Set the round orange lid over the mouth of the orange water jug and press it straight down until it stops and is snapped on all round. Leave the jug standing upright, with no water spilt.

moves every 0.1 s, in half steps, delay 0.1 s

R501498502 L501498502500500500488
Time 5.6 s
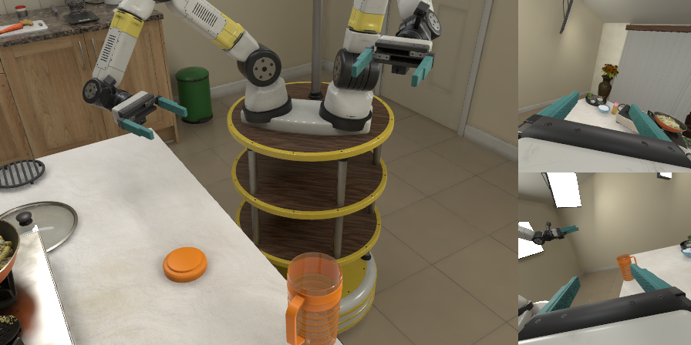C533 R440633524580507441440511421110e428564606 L561587476451507413413500550110e588535609

L495506503
L484514506502500499500
L465528507505502497500
L443544509505504495500
L430558511508504494500
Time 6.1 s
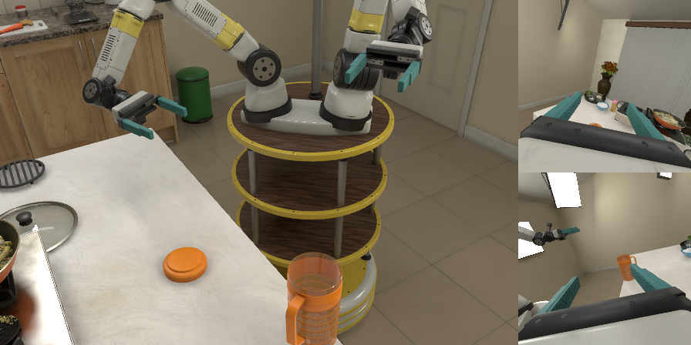C533 R440633524580507441440511421110e428564606 L554591476450510414414500550098e588535608

L423564514511504491500
L420564512513504489500
L420566511515504490500
L420566512516506488500
L421566513516508488500
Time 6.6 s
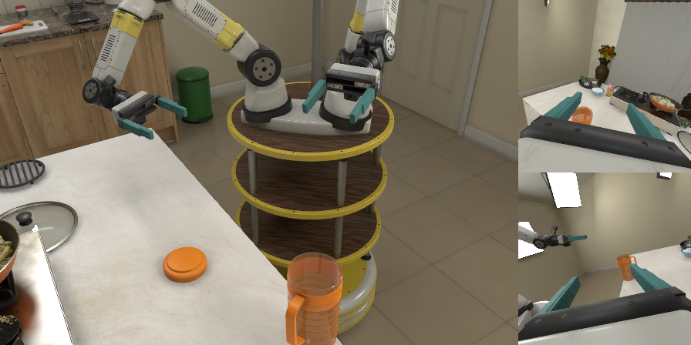C533 R440633524580507440440511421110e428564606 L532610479448525418416502554098e586535600

L422566511516506488500
L420568511516506486500
L435556511515506490500
L460534507510504494500
L476522506505502495500e476502483
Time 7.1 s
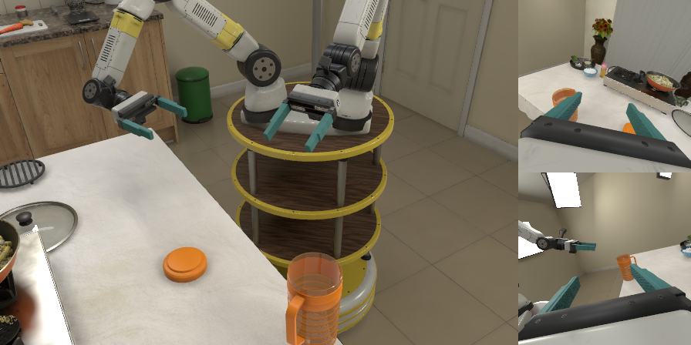C533 R440633524580507440440511421110e428564606 L512627481447542426419503559098e582536585

L480520505505502495500e466500488
L476518506505504495500e463500490
L478518504505502495500e468502489
L474524505505502495500e465502486
L454542508510504493500e441506475
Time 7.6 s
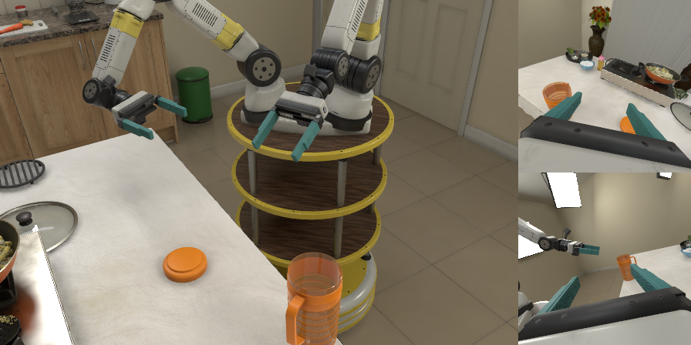C533 R440633524580507440440511421110e428564606 L504634482448549430421503561098e573537581

L433560508516506488500e416512468
L423570509518506487500e403520468
L423570509518506487500e401526470
L424570510516506488500e402530472
L426572510516506488500e409536470
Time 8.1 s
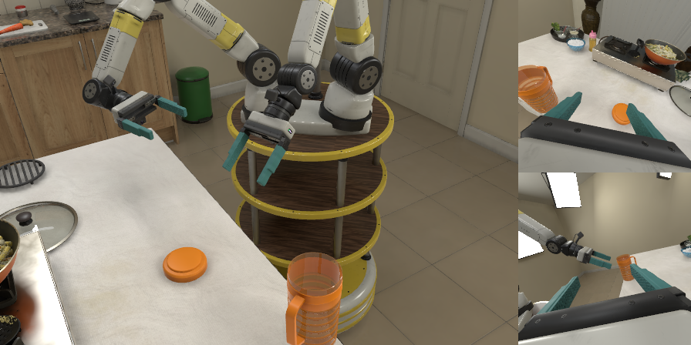C533 R440633524580507440440511421110e428564606 L483653484451565442425502566098e547542573

L427574508516506488500e416542466
L429574507513506489500e429546459
L429576507513506491500
R504498501 L432576506513504491500
L434578504510504493500
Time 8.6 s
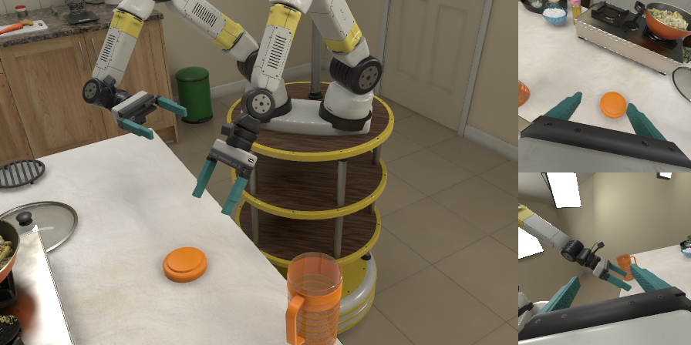C533 R440633524580507440440511421110e429564606 L462674485456578455429501570098e528555562

L439580503508504494500
L446578499505502497500
L457572496502502499500
L472556496
L487536496
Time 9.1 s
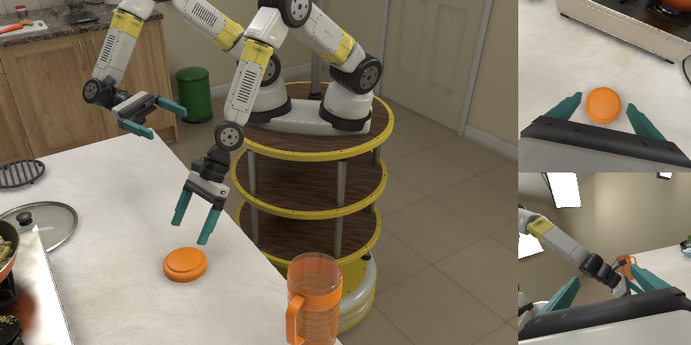C533 R440633524580507440440511421110e429564606 L449694485458582460430500572098e516569554

L496514499
L502502501
hold
hold
hold
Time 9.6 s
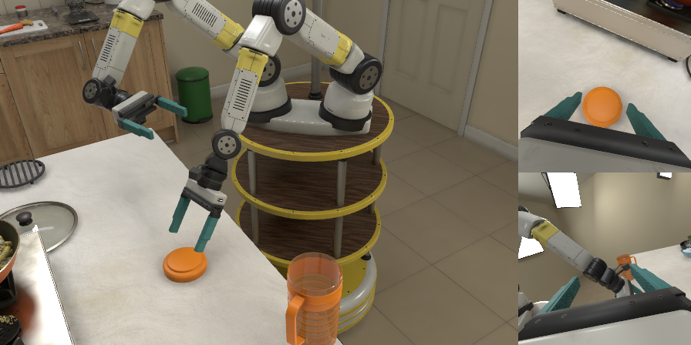C533 R440633524580507441440511421110e429564606 L448697484458581459430500572098e512573553

hold
L503498503
L503496503
L503496503
hold
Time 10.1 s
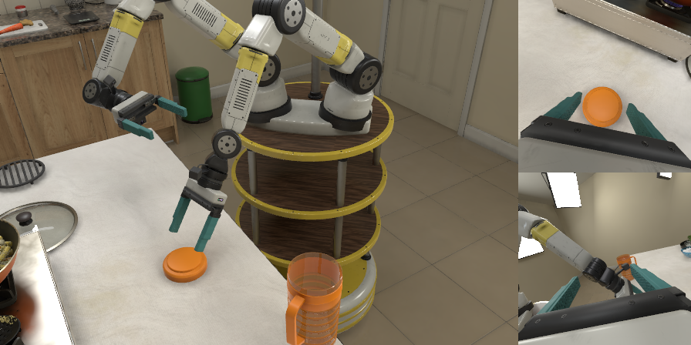C533 R440633524580507441440511421110e429564606 L448697484458581459430500572098e512573554

hold
hold
L499506498
L491516493
L486530490
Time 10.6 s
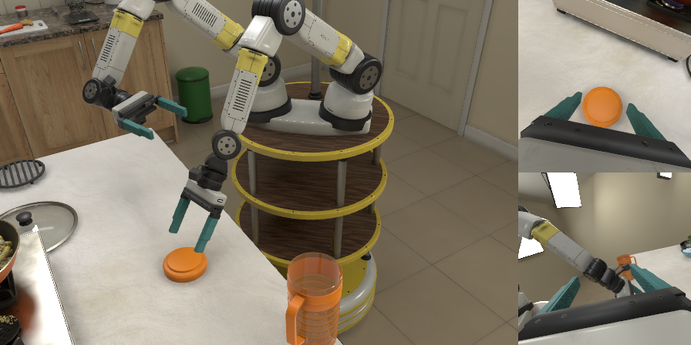C533 R440633524580507441440511421110e429564606 L447698484458581459430500572098e512573553

L487540488
L492544491499498502500
L497540497
L498528501
L502518501
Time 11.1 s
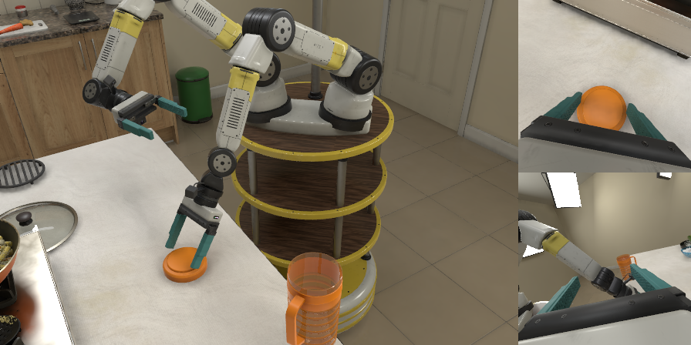C533 R440633524580507441440511421110e429564606 L444710481458581459430500571098e505584551

L504508501
hold
hold
L501500502500500500489
hold
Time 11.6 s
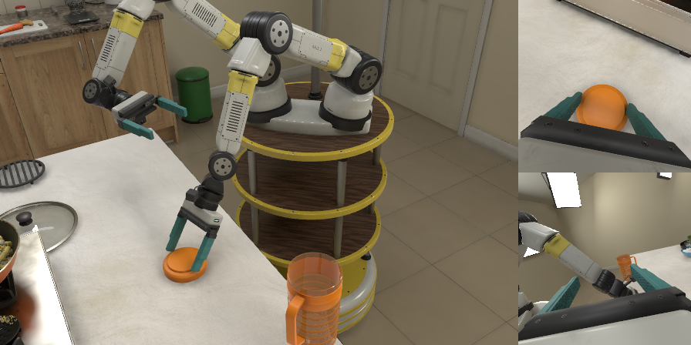C533 R440633524580507441440511421110e429564606 L444711481458581459430500571098e504585551

hold
hold
L504494501
L504482501
L504460499500500500496
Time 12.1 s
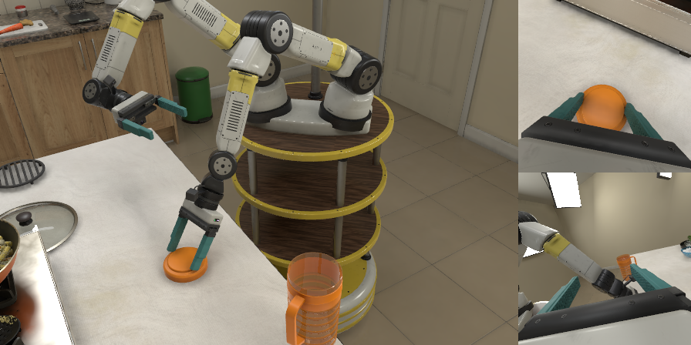C533 R440633524580507441440511421110e429564606 L444710481458581459430500571090e504584551

L509438496500498500500
L517418490500492500500
L528406483500488500500
L538404475500486500500
L549406468500484500500
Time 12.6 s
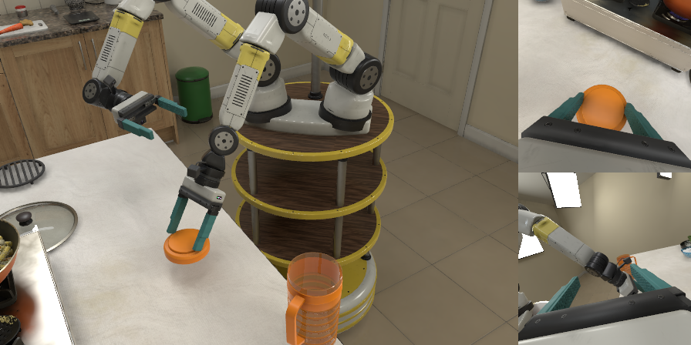C533 R440633524580507441440511421110e429564606 L450688477461581455424500565090e518568553

L554412463500482500500
L560420459500480500500
L568426453500478500500
L572430450500478500500
L575438447500478500500
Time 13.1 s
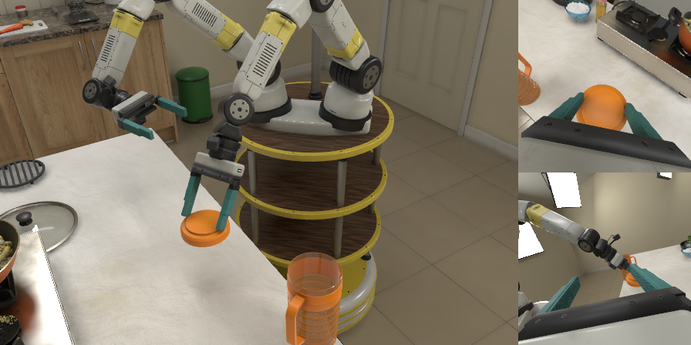C533 R440633524580507441440511421110e429564606 L465668466470581449414500551090e531559553

L578446445500480500500
L581452442500480500500
L583458441500480500500
L585466441500482500500
L588474440500484500500e548506470
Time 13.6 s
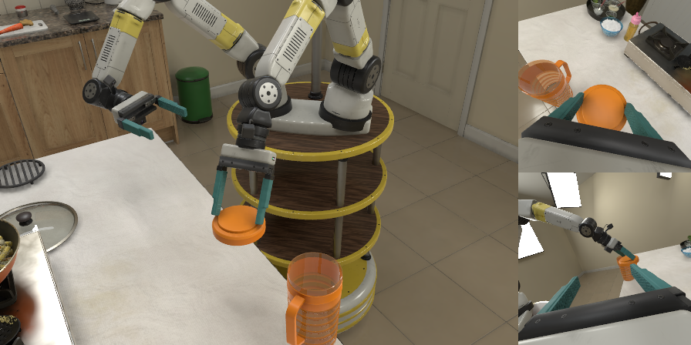C533 R440633524580507441440511421110e429564606 L487654450480581445406500533090e545555550

L583482442500488500500e549512466
L573488448498492499500e540514470
L557494462498494501500e527512477
L538498475e518510482
L523498486500500500500e510510486
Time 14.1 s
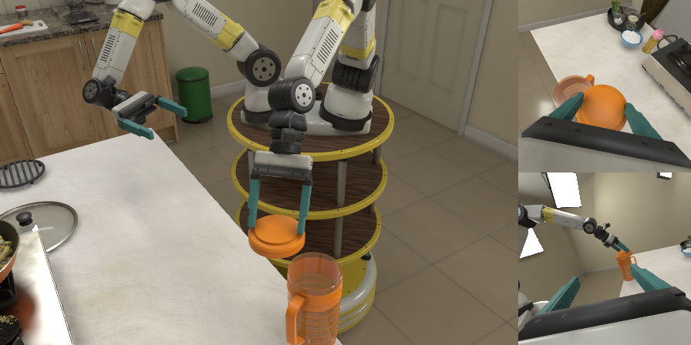C533 R440633524580507441440511421110e428564606 L506651436485581443403500525090e557557543

Le503508490
hold
hold
L514500494
L526500482499500498500
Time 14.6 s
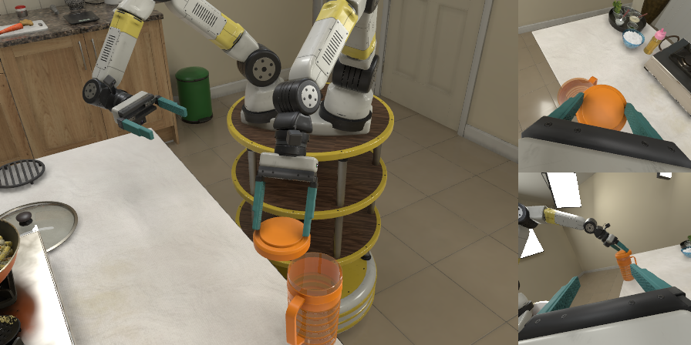C533 R440633524580507441440511421110e428564606 L508651435485581443403500525090e558557542

L542500468500500494500
L553500459498500491500
L558508456498500493500
L550518462498500493500
L531524478
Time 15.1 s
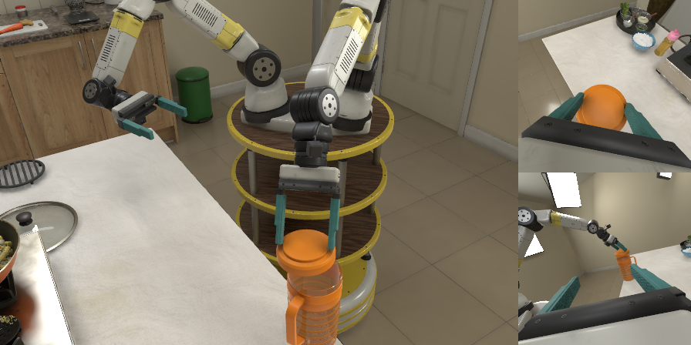C533 R440633524580507440440511421110e428564606 L521654423491581442403507525089e563563536

L512528495
L504522501498500499500
L502514501
L504508501
L508504502
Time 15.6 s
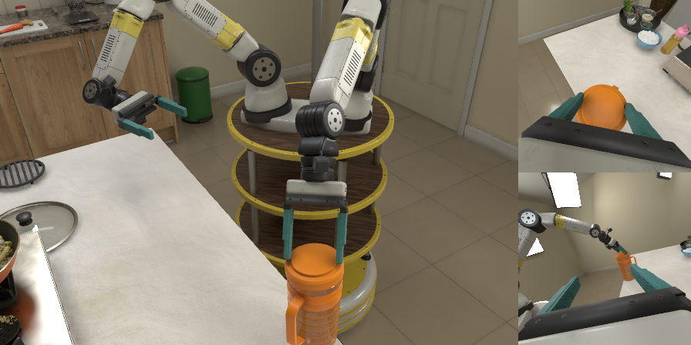C533 R440633524580507441440511421110e429564606 L523659422491581442404508525089e562564534

L508504502501500502500
L504506501501500504500
L504510501502500509500
L504510501501500511500
hold
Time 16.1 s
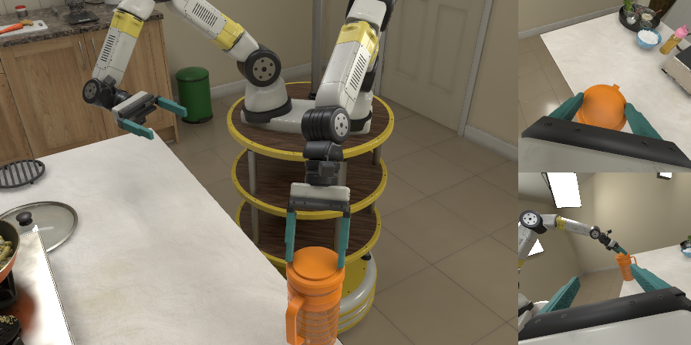C533 R440633524580507441440511421110e428564606 L524662422487581443403502525089e566566533

hold
hold
L501504502501500502500
L501510502
L504514501e510514486
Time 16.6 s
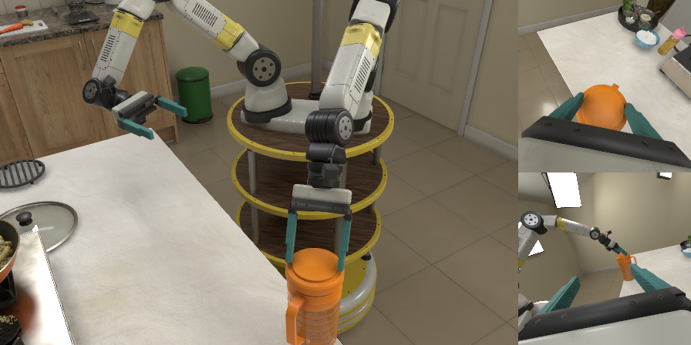C533 R440633524580507441440511421110e428564606 L524663422486581443403500525089e566566532

L504518501
L504524501
L503530503
L504530501
hold
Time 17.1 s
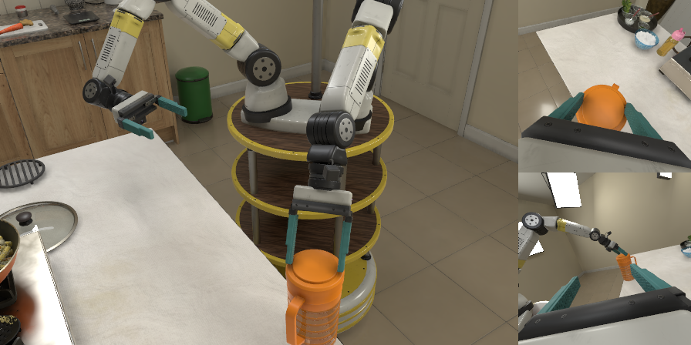C533 R440633524580507441440511421110e428564606 L524663422485580442403500525089e568567531

L504522501
L504514501
L502504501
L502496501
L503494503
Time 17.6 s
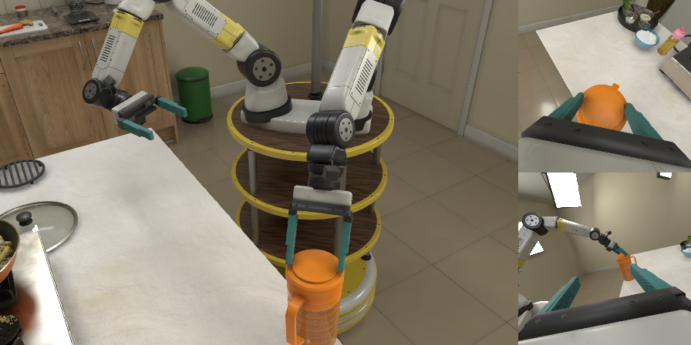C533 R440633524580507441440511421110e428564606 L523663422485581443403500525089e568567531

L503494503
hold
hold
L503484503499500502521
L503472505
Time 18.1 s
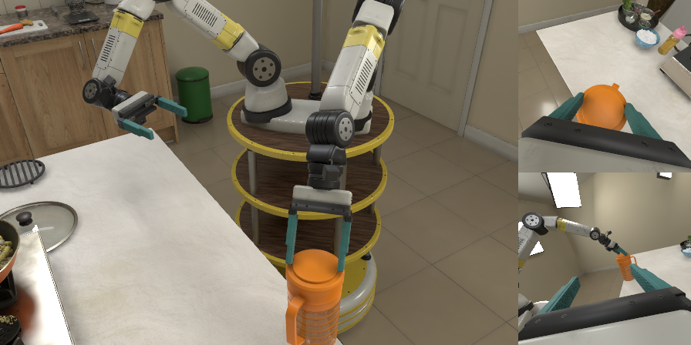C533 R440633524580507441440511421110e429564606 L524662422485581443403500525087e569566532

L506458514500500500500
L507450527
L514444546
L518442561
L521446572
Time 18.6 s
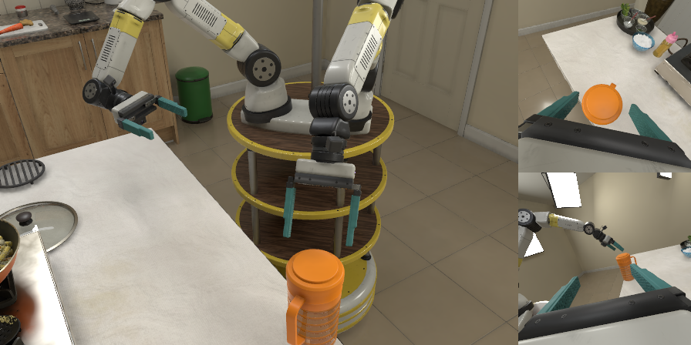C533 R440633524580507441440511421110e428564606 L526650430485581443403500525110e572559539

L522456575
L520466568
L517476559
L513484543
L509490527
